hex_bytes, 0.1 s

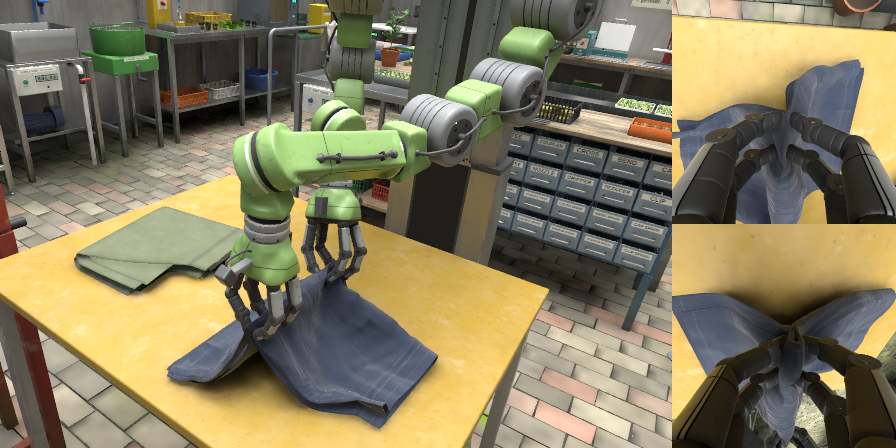R 25 480 752, 1 93 -37, 86 -20 -48, 3, tips 19 1 145, 18 20 145, -18 9 148, -18 -8 147. L -73 468 590, -3 100 2, -84 -4 54, 3, tips 18 11 145, 18 -8 146, -18 -11 144, -18 8 145. Base. Camera 593, 3 45 89, 100 -7 0

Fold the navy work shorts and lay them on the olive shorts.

8008037FB800800800FFF8008008008008008008008008008008008008027FF7F7800800800FFF800800800800800800800800800800800800800800800
